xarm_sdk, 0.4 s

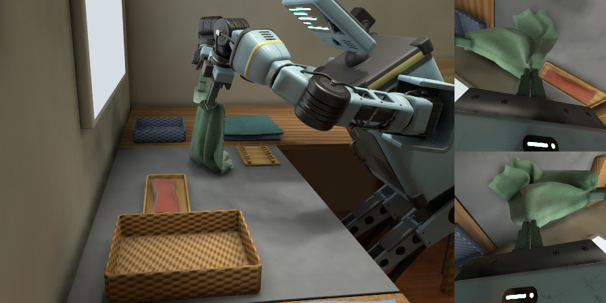R 618 -104 247, 20 39 -90, -8 92 39, 4. L 606 71 245, 21 -39 -90, -9 91 -41, 5. Base. Camera 726 1231 472, -14 -94 -31, -99 14 2
right.set_servo_cartesian([617.9, -104.0, 247.5, 156.6, 12.3, 179.5])
right.set_gripper_position(34)
left.set_servo_cartesian([605.9, 70.7, 245.5, -155.2, 9.1, -170.3])
left.set_gripper_position(35)
base.move(0.0, 0.0, 0.0)

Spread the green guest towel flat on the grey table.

right.set_servo_cartesian([582.6, -94.1, 340.0, 143.5, 10.3, 174.0])
right.set_gripper_position(45)
left.set_servo_cartesian([579.9, 89.9, 337.7, -143.4, 8.6, -171.3])
left.set_gripper_position(0)
base.move(0.0, 0.1, 0.0)
